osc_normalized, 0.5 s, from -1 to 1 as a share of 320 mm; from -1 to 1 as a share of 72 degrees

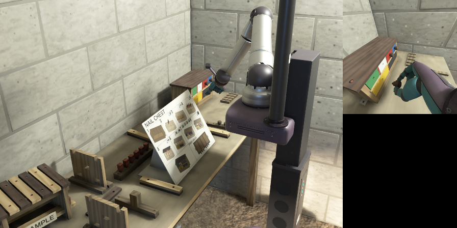R 483 -374 143, 60 2 -80, 1 -100 -2, 8, tips 15 31 124, 16 62 125, 7 45 63, -10 43 56, -22 42 51. Base. Camera -397 1360 930, 50 -75 -43, -84 -54 -3

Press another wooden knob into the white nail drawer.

[0.116, -0.146, -0.025, -0.001, -0.209, 0.002, 1.00, 0.004, 0.000, -0.001, 0.000, 0.000, 0.000, 0.000, 0.000, 0.000, 0.000, 0.000, 0.000, 0.000, 0.000, 0.000, 0.000, 0.000, 0.000]
